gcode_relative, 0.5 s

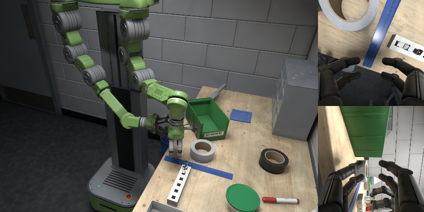R 170 453 75, -15 99 0, 0 0 100, 36, tips 18 -26 146, 18 26 147, -18 26 147, -18 -26 147. L 319 500 65, 0 0 -100, 94 34 -1, 44, tips 18 30 130, 18 -30 130, -18 -30 130, -18 30 130. Camera 1104 737 794, -79 -32 -52, -38 93 1

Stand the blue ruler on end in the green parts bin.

T1 G91 G1 X0.0 Y0.0 Z0.0 A0.0 B0.0 C0.0 S35.8
T2 G91 G1 X-0.4 Y-6.3 Z-46.3 A0.1 B-0.2 C-16.8 S43.8
